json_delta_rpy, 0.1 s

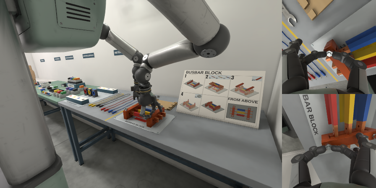R 385 -86 64, 16 -1 -99, 98 -7 16, 11, tips 0 -17 129, 23 78 145, 0 13 130, -23 78 145. L 524 98 63, 10 12 -99, -63 -76 -16, 12, tips 0 17 129, 23 -77 145, 0 -13 130, -23 -78 145. Base. Camera -135 -450 387, 75 60 -29, 61 -79 -7

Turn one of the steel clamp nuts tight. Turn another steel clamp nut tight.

{"right": {"grip": 0.00}, "left": {"grip": 0.00}}
